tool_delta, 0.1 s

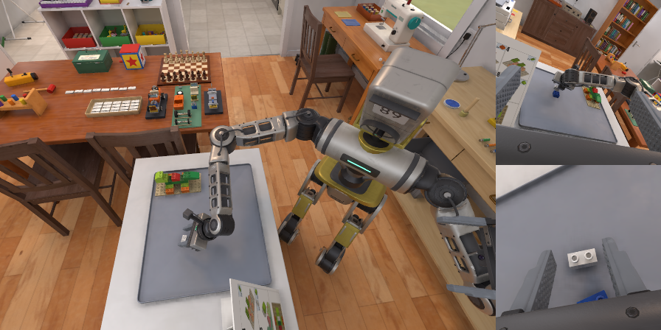R -212 815 307, -70 71 9, 13 0 99, 48. L 390 438 137, -99 7 14, 11 -32 94, 110. Base. Camera 869, 1 79 61, 100 -2 0

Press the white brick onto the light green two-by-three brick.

R484501518501499499500 L500500500 B500500500
